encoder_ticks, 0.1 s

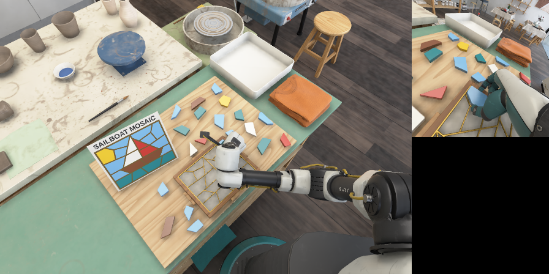R joints -5 24 101 -17 -102 123, 324 -485 44, 24 -16 -96, -49 -87 2, 22, tips 15 21 124, 15 70 125, 7 45 63, -10 43 56, -22 42 51. Torso joints 460. Base. Camera 330 -31 924, 8 -48 -87, -99 -13 -1
1987,2325,3194,1855,886,3446,22,15,21,124,15,70,125,7,45,63,-10,43,56,-22,42,51,460,0,0,2048

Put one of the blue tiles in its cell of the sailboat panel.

1987,2327,3198,1858,882,3445,26,16,17,124,15,74,125,7,45,63,-10,42,56,-21,41,52,460,0,0,2048
